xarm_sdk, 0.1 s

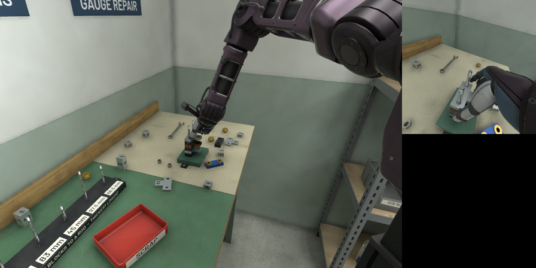R 234 -618 948, 40 -24 -88, -52 -85 0, 52, tips 13 -4 105, 13 83 105, 5 36 62, -8 34 56, -18 32 50. Base. Camera 380 105 1344, -21 -86 -47, -97 22 2
arm.set_servo_cartesian([233.8, -617.6, 947.7, -180.0, -28.0, -31.3])
arm.set_gripper_position(544)
arm.move_thumb(12.7, -4.5, 104.5)
arm.move_index(12.8, 82.9, 105.3)
arm.move_middle(5.1, 36.4, 62.3)
arm.move_ring(-8.1, 33.9, 55.9)
arm.move_little(-17.6, 32.4, 50.0)
base.move(0.0, 0.0, 0.0)

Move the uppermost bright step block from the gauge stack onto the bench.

arm.set_servo_cartesian([233.6, -617.6, 946.5, -179.9, -28.2, -31.2])
arm.set_gripper_position(527)
arm.move_thumb(12.7, -2.5, 104.5)
arm.move_index(12.8, 80.9, 105.4)
arm.move_middle(5.1, 36.4, 61.9)
arm.move_ring(-8.1, 33.3, 55.4)
arm.move_little(-17.4, 32.3, 50.1)
base.move(0.1, 0.0, 0.0)
